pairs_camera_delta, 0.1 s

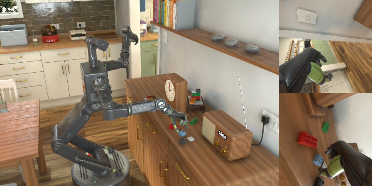R 260 221 1553, 34 94 -3, 78 -27 56, 32, tips 15 15 124, 15 80 125, 6 43 74, -10 40 66, -22 39 59. L -66 -473 2456, -25 49 83, -91 18 -38, 26, tips 15 -18 124, 15 -75 126, 7 -43 74, -10 -40 66, -22 -39 59. Base. Camera 888, -2 -91 -41

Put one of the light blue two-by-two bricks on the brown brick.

R: position x=+0 y=+14 z=+6 rotation rx=+0.1 ry=+0.0 rz=+0.0 grip=-5 thumb thumb_x=+0 thumb_y=+3 thumb_z=+0 index index_x=+0 index_y=-5 index_z=+0 middle middle_x=+0 middle_y=+0 middle_z=+0 ring ring_x=+0 ring_y=+0 ring_z=+0 little little_x=+0 little_y=+0 little_z=+0 | L: position x=+0 y=+0 z=+0 rotation rx=-0.1 ry=+0.0 rz=+0.0 grip=-1 thumb thumb_x=+0 thumb_y=+0 thumb_z=+0 index index_x=+0 index_y=+0 index_z=+0 middle middle_x=+0 middle_y=+0 middle_z=+0 ring ring_x=+0 ring_y=+0 ring_z=+0 little little_x=+0 little_y=+0 little_z=+0 | base forward=+0 left=+0 turn_left=+0.0
